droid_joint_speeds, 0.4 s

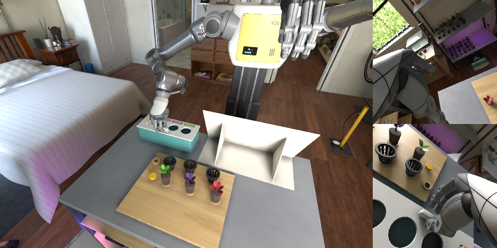R joints -5 60 -19 130 28 -76 55, 463 -416 118, -13 1 -99, 97 -20 -13, 21, tips 16 33 134, 26 71 135, 7 68 135, -11 43 70. L joints 103 35 -62 94 71 -97 78, 675 -35 573, 0 0 -100, -100 0 0, 104, tips 9 10 133, 25 -112 135, 6 -113 135, -11 -113 131. Torso joints 916. Base. Camera 1154 -154 681, -78 -17 -60, -21 98 0

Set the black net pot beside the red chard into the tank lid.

[0.19, 0.26, 0.11, 0.17, 0.51, 0.11, -0.37, 0.74, 0.000, -0.010, 0.000, 0.000, 0.003, 0.000, 0.000, 0.004, 0.000, 0.000, 0.000, 0.000, 0.00, 0.00, 0.00, -0.01, 0.00, 0.00, 0.00, 0.00, 0.000, 0.000, 0.000, 0.000, 0.000, 0.000, 0.000, 0.000, 0.000, 0.000, 0.000, 0.000, 0.000, 0.000, 0.000, 0.000]
